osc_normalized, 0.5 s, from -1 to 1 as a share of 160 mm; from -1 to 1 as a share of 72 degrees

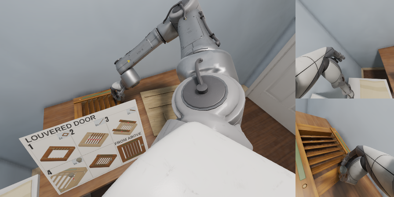R 554 -384 68, 0 0 -100, 100 1 0, 25, tips 15 29 134, 26 70 135, 7 71 136, -11 43 71. L 583 304 578, 0 0 -100, -100 0 0, 104, tips 9 10 133, 25 -112 135, 6 -113 135, -11 -113 131. Base. Head -54 50. Camera 102 -63 693, 38 -52 -77, -81 -59 0

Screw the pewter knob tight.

[0.001, 0.002, 0.000, -0.003, 0.008, -0.351, 0.82, 0.001, 0.019, -0.005, -0.004, -0.013, -0.005, 0.000, -0.013, 0.000, 0.000, -0.002, -0.032, -0.002, -0.001, 0.001, 0.000, 0.000, 0.000, -1.00, 0.000, 0.000, 0.000, 0.000, 0.000, 0.000, 0.000, 0.000, 0.000, 0.000, 0.000, 0.000, 0.000, 0.000, 0.000, 0.000, 0.000]
